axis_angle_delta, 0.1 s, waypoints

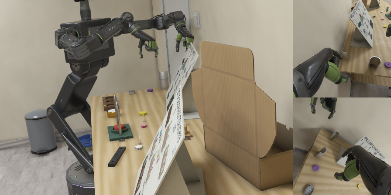R 523 -79 204, 4 -11 -99, 90 44 -2, 41, tips 15 9 125, 15 85 125, 6 44 74, -10 40 66, -21 39 59. L 585 160 191, -8 -30 -95, -96 29 -1, 41, tips 15 -8 124, 15 -85 125, 7 -44 74, -10 -40 66, -22 -39 60. Base. Camera 1767 -1757 525, -59 77 -25, 81 58 -10

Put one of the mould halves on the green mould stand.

right position: 1.7 7.1 -3.6; rotation: 0.97 0.20 0.11 2.0; gripper: 4.1; thumb: 0.0 0.0 0.0; index: 0.0 0.0 0.0; middle: 0.0 0.0 0.0; ring: 0.0 0.0 0.0; little: 0.0 0.0 0.0
left position: 0.0 -0.1 0.1; rotation: 0.14 -0.28 0.95 0.5; gripper: 4.1; thumb: 0.0 0.0 0.0; index: 0.0 0.0 0.0; middle: 0.0 0.0 -0.1; ring: 0.0 0.0 -0.1; little: 0.0 0.0 0.0
base: 0.0 0.0 0.0
